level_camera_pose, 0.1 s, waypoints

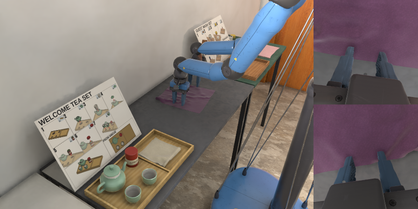R 230 835 1556, 0 100 0, -89 0 46, 40. L 125 836 1347, 0 100 -1, 89 0 -46, 40. Base. Camera 863, 0 54 84, 100 -1 0
R557709639500600500411500546040 L531709587500600499589500454040 B500500500

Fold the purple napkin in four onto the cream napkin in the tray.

R557711639500600500412500548040 L531711587500600500588500453040
